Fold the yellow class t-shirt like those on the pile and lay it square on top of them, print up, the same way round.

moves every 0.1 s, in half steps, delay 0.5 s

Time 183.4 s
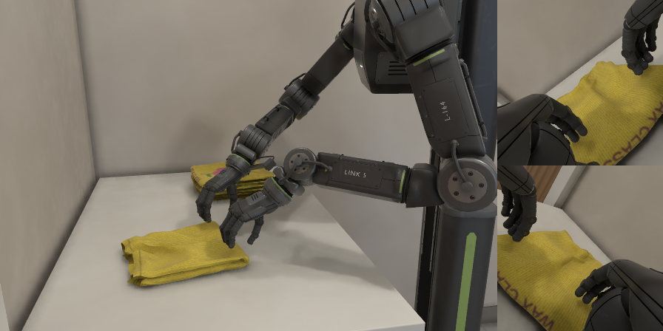C516 R480604499492598482418483445045t513510604i517568605m503568605r489567602l477567592e535548586 L493604469481598506596517523031t513483604i517439605m503438605r490438603l476436591e592562437

Rt500501500i500499500m500499500r500500499l500499500
Rt500505500i500497500m500498500r500497500l500497500
Rt500498501i500502501m500500501r500502500l500502500
Ri500501500l500502500
Rt500498500r500502500
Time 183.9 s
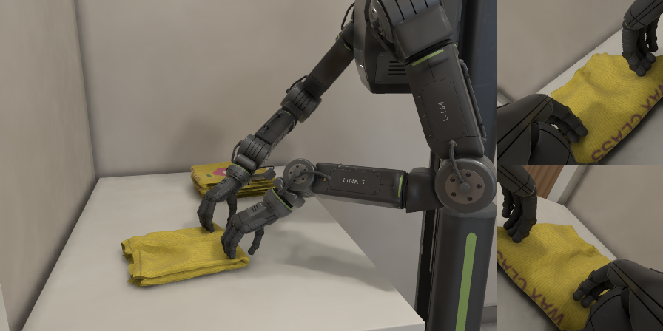C516 R480610499492598481418483445035t513515604i518563605m503563605r489562602l477564592e536550584 L493610469481598506596517523031t513483604i517439605m503439605r490438603l476436591e591563436

hold
R500498498
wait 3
R500498500
hold
hold
R502502498 L502500500
L500502500
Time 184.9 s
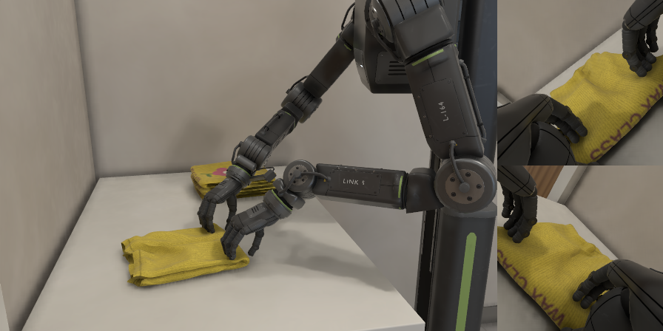C516 R480610499492598482418483445031t513517604i518561605m503561606r489562602l477563592e537550584 L493610469481598506596517523031t513483604i517439605m503439605r490438603l476436591e591563436

R502504498 L500504500
R500504498 L500504500
R500504500
R500504500 L502502500
R502504500
R502506498
L502502500
